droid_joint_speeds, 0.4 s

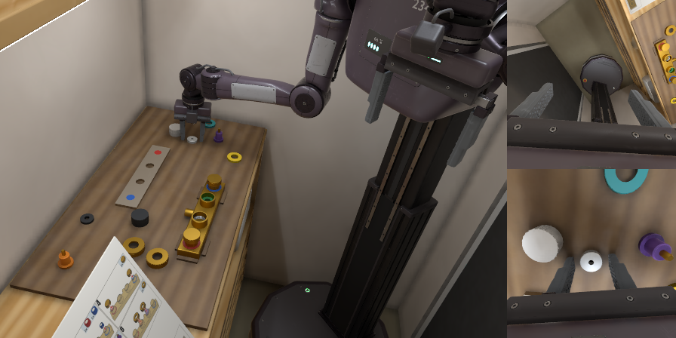R joints 1 -1 57 85 12 -84 53, 268 -540 29, 0 0 -100, -84 54 0, 48. L joints 166 47 -132 126 -83 48 164, 354 229 532, 0 0 -100, 19 -98 0, 110. Torso joints 935. Base. Camera 808 488 809, -49 -62 -61, -83 54 11

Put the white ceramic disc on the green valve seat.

[0.00, 0.00, 0.00, -0.01, 0.00, 0.01, 0.00, 0.75, 0.00, 0.00, 0.00, 0.00, 0.00, 0.00, 0.00, 0.00, 0.000, 0.000, 0.000, 0.000]
